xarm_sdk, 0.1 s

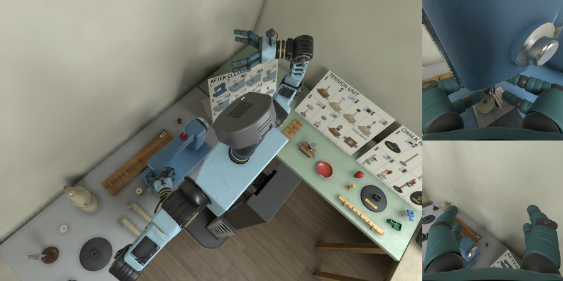R 304 -265 619, 78 56 -28, 61 -79 10, 112, tips 19 -66 131, 19 66 131, -19 66 131, -19 -66 131. L 320 138 96, 83 -45 -33, -47 -88 0, 29, tips 19 22 109, 19 -23 109, -19 -22 109, -19 23 109. Base. Camera 0 307 1290, 18 -35 -92, -73 -68 12
right.set_servo_cartesian([303.6, -265.5, 619.0, 161.2, -72.7, 55.6])
right.set_gripper_position(850)
right.move_thumb(18.6, -65.9, 131.1)
right.move_index(18.6, 65.7, 131.2)
right.move_middle(-18.6, 65.7, 131.2)
right.move_ring(-18.6, -65.7, 131.2)
left.set_servo_cartesian([319.9, 137.8, 96.1, -180.0, -71.0, -28.1])
left.set_gripper_position(219)
left.move_thumb(18.6, 22.2, 109.0)
left.move_index(18.6, -22.7, 109.1)
left.move_middle(-18.6, -21.9, 109.0)
left.move_ring(-18.6, 22.6, 108.9)
base.move(0.0, 0.0, 0.0)

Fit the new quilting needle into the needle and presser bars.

right.set_servo_cartesian([303.5, -265.4, 619.0, 160.9, -72.8, 55.8])
right.move_thumb(18.6, -65.8, 131.2)
left.set_servo_cartesian([316.6, 140.9, 95.8, -179.6, -70.4, -27.7])
left.set_gripper_position(216)
left.move_thumb(18.6, 22.1, 108.9)
left.move_index(18.6, -22.4, 109.0)
left.move_middle(-18.6, -22.0, 109.1)
left.move_ring(-18.6, 23.0, 108.8)
base.move(0.1, 0.0, 0.0)
